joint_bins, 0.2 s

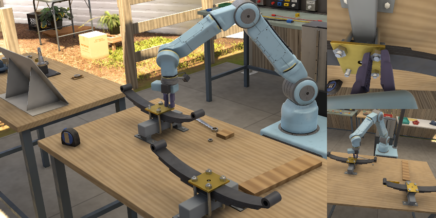R joints 27 30 -5 92 -15 68 -70, 519 -271 126, 1 0 -100, -31 95 0, 16. Torso joints 473. Camera 1645 1115 824, -57 -73 -37, -77 64 -7

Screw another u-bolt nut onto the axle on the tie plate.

113 131 108 125 138 131 202 22 128
